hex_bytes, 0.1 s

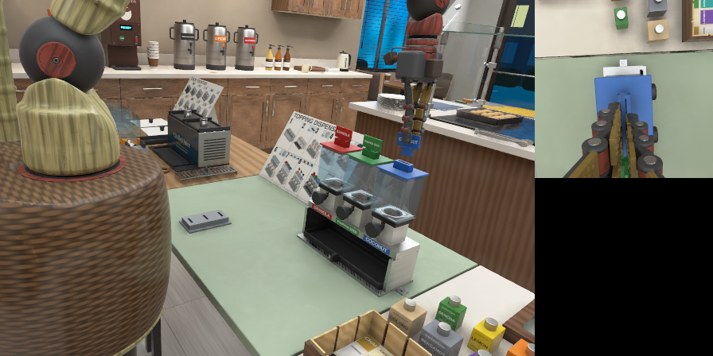R 335 199 848, 5 100 -7, -83 0 -56, 3. Base. Camera 1337, 3 36 93, 100 -8 0

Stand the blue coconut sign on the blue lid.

8047FC81C7FF7FF7F1FFF800800800
